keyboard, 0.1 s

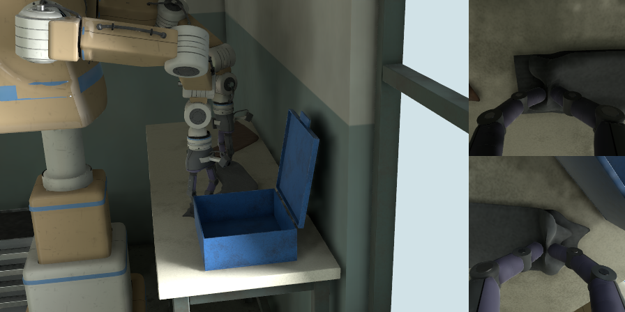R -107 670 1514, 0 100 0, -61 0 -79, 5, tips 0 -12 145, 0 9 144. L -53 669 1812, 0 100 0, 32 0 -95, 5, tips 0 12 144, 0 -9 144. Base. Camera 700, -1 34 94, 100 4 0

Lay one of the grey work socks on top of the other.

R> r1 z42 thumb 0 -1 -1 index 0 2 -1 L> r1 z42 thumb 0 1 -1 index 0 -1 0
